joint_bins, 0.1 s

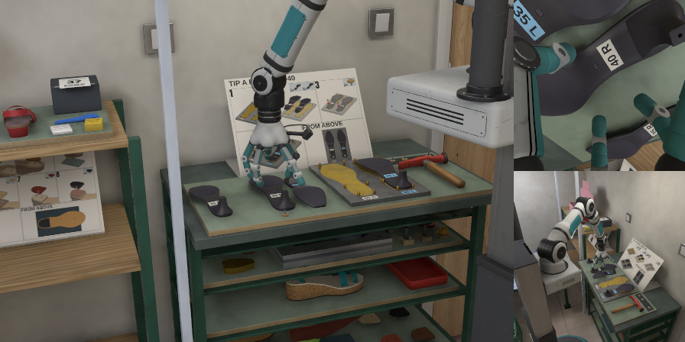R joints -27 58 91 0 31 -55, 563 255 73, 0 0 -100, 15 99 0, 80, tips 0 -48 147, 112 -37 129, 28 39 147, -28 39 147, -113 -37 129. Torso joints 882. Base. Camera -843 1060 665, 83 -45 -34, -49 -87 -3

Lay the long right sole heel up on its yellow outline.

128 132 126 128 126 127 129 128 128 128 128 128 128 128 128 128 128 128 128 128 128 128 128 128 128 128
